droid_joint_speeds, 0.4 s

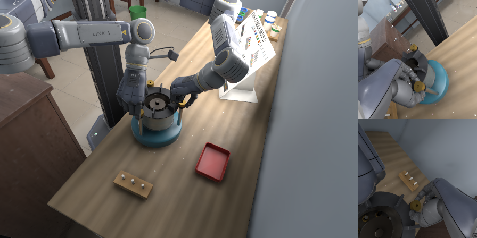R joints 13 91 -98 101 60 -105 126, 459 -61 168, 0 0 -100, 77 -64 0, 10, tips 15 29 124, 16 64 125, 7 43 70, -10 40 62, -21 40 56. L joints 18 85 -88 53 119 -104 -111, 490 86 169, 0 0 -100, 86 50 0, 10, tips 16 -29 124, 15 -65 125, 7 -44 71, -10 -40 63, -21 -39 56. Torso joints 586. Base. Camera 847 -221 649, -48 41 -77, 55 83 10

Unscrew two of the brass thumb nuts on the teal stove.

[0.28, 0.18, -0.15, 0.31, -0.14, 0.59, -0.59, 1.00, 0.000, 0.000, 0.000, 0.000, 0.000, 0.000, 0.000, 0.000, -0.009, 0.000, 0.002, -0.008, -0.002, 0.002, -0.007, 0.32, -0.05, 0.04, 0.37, 0.03, 0.47, 0.73, 1.00, 0.000, 0.000, 0.000, 0.000, 0.000, 0.000, 0.000, 0.000, -0.007, 0.000, 0.000, -0.007, -0.001, 0.002, -0.002, 0.004, 0.000, 0.000, 0.000]
